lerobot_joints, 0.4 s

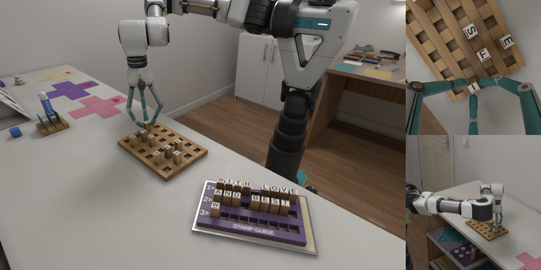R joints 121 70 -122 120 93 -79 113, 510 -370 55, 0 0 -100, 42 -91 0, 26, tips 0 -19 199, 17 10 200, -17 10 199. Torso joints 278. Base. Camera 950 221 477, -66 -51 -56, -61 79 0
{"j1.pos": 120.6, "j2.pos": 70.0, "j3.pos": -122.0, "j4.pos": 120.1, "j5.pos": 92.8, "j6.pos": -78.9, "j7.pos": 112.9, "grip.pos": 15, "thumb_x.pos": 0.0, "thumb_y.pos": -19.4, "thumb_z.pos": 199.1, "index_x.pos": 17.0, "index_y.pos": 9.6, "index_z.pos": 199.9, "middle_x.pos": -17.0, "middle_y.pos": 9.8, "middle_z.pos": 199.1, "t1.pos": 278.4, "forward.pos": 0.0, "left.pos": 0.0, "turn_left.pos": 0.0}

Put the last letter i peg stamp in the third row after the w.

{"j1.pos": 120.6, "j2.pos": 70.1, "j3.pos": -122.1, "j4.pos": 120.1, "j5.pos": 92.7, "j6.pos": -78.9, "j7.pos": 112.9, "grip.pos": 9, "thumb_x.pos": 0.0, "thumb_y.pos": -14.4, "thumb_z.pos": 200.0, "index_x.pos": 11.0, "index_y.pos": 6.1, "index_z.pos": 199.7, "middle_x.pos": -13.0, "middle_y.pos": 7.8, "middle_z.pos": 199.1, "t1.pos": 278.4, "forward.pos": 0.0, "left.pos": 0.1, "turn_left.pos": 0.0}
